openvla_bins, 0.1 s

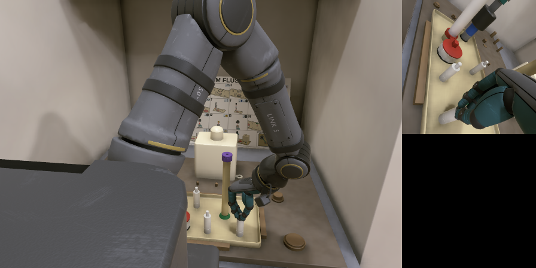R 93 191 695, 0 91 40, -69 -29 66, 2, tips 13 31 104, 18 44 104, 3 47 105. Base. Camera 541, 0 -92 -40

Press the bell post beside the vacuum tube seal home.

131 113 118 128 135 131 16 128 128 128 128 128 128 128 129 128 128 128 128
